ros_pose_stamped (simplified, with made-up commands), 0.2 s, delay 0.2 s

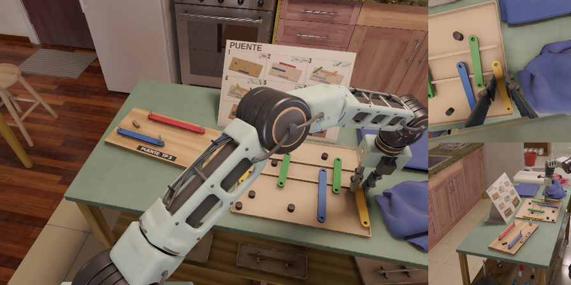R 379 -559 45, 8 -1 -100, -12 -99 0, 21. Base. Camera -128 -148 748, 69 0 -72, 0 -100 0
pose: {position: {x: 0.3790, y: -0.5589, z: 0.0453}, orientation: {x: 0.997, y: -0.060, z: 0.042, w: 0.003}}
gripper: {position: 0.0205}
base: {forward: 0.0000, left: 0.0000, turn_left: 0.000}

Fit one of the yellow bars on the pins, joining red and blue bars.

pose: {position: {x: 0.3882, y: -0.5261, z: 0.1092}, orientation: {x: 0.996, y: -0.075, z: 0.039, w: 0.002}}
gripper: {position: 0.0000}
base: {forward: -0.0001, left: 0.0000, turn_left: 0.000}
